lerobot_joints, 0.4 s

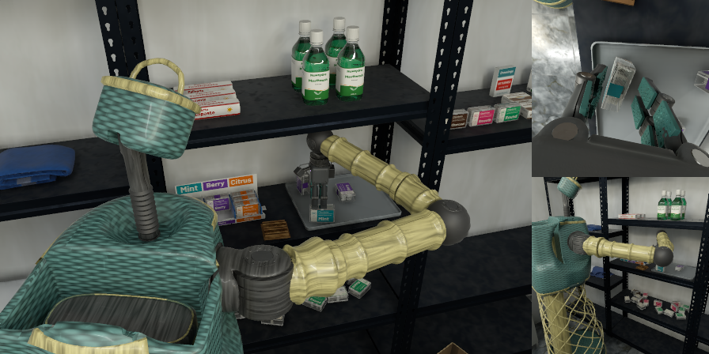R joints 82 59 101 108 -94 -95 -49, 719 -321 92, 3 0 -100, 99 11 3, 48. Torso joints 739. Base. Camera -702 -350 1046, 85 12 -52, 13 -99 -3
{"j1.pos": 82.2, "j2.pos": 59.2, "j3.pos": 101.3, "j4.pos": 107.7, "j5.pos": -93.7, "j6.pos": -94.6, "j7.pos": -48.6, "grip.pos": 43, "t1.pos": 738.8, "forward.pos": 0.0, "left.pos": 0.0, "turn_left.pos": 0.0}

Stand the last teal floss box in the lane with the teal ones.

{"j1.pos": 82.8, "j2.pos": 59.4, "j3.pos": 100.8, "j4.pos": 105.7, "j5.pos": -91.7, "j6.pos": -95.8, "j7.pos": -48.5, "grip.pos": 43, "t1.pos": 738.7, "forward.pos": 0.0, "left.pos": 0.0, "turn_left.pos": 0.0}
